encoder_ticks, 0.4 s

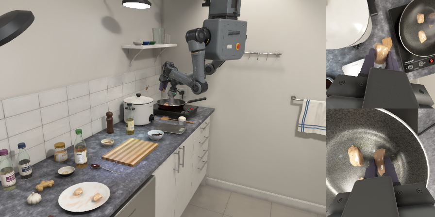R joints 33 -10 -20 36 -2 -59 -1, 591 -40 88, 19 6 -98, 42 -91 3, 22. L joints -11 -6 5 125 -38 -92 29, 417 209 285, 38 -1 -93, -3 -100 0, 28. Torso joints 772. Base. Camera -1169 1538 708, 73 -62 -28, -64 -77 1
2421,1929,1822,2462,2025,1379,2041,22,1927,1980,2110,3465,1612,1002,2378,28,772,0,0,2048

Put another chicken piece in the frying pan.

2421,1929,1822,2462,2025,1378,2041,44,1927,1981,2110,3465,1612,1002,2378,28,772,0,0,2048
